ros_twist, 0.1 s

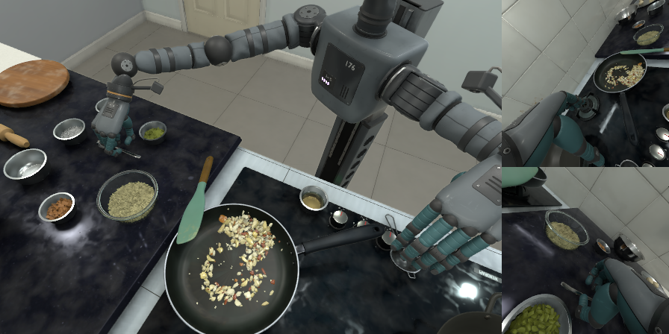R 661 -226 18, 10 8 -99, 81 57 13, 10, tips 17 29 106, 17 65 108, 7 44 74, -10 40 66, -22 39 60. L 350 386 246, 0 0 -100, -100 0 0, 96, tips 15 12 123, 21 -106 124, 4 -106 125, -13 -107 122, -28 -104 102. Camera 676 376 628, -36 -47 -80, -82 57 3

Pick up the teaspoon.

right_twist: {linear: {x: -0.008, y: 0.003, z: -0.049}, angular: {x: 0.00, y: 0.00, z: 0.00}}
right_gripper: {position: 0.010}
right_thumb: {thumb_x: 0.000, thumb_y: 0.000, thumb_z: 0.000}
right_index: {index_x: 0.000, index_y: 0.000, index_z: 0.000}
right_middle: {middle_x: 0.000, middle_y: 0.000, middle_z: 0.000}
right_ring: {ring_x: 0.000, ring_y: 0.000, ring_z: 0.000}
right_little: {little_x: 0.000, little_y: 0.000, little_z: 0.000}
left_twist: {linear: {x: 0.000, y: 0.000, z: 0.000}, angular: {x: 0.00, y: 0.00, z: 0.00}}
left_gripper: {position: 0.096}
left_thumb: {thumb_x: 0.000, thumb_y: 0.000, thumb_z: 0.000}
left_index: {index_x: 0.000, index_y: 0.000, index_z: 0.000}
left_middle: {middle_x: 0.000, middle_y: 0.000, middle_z: 0.000}
left_ring: {ring_x: 0.000, ring_y: 0.000, ring_z: 0.000}
left_little: {little_x: 0.000, little_y: 0.000, little_z: 0.000}
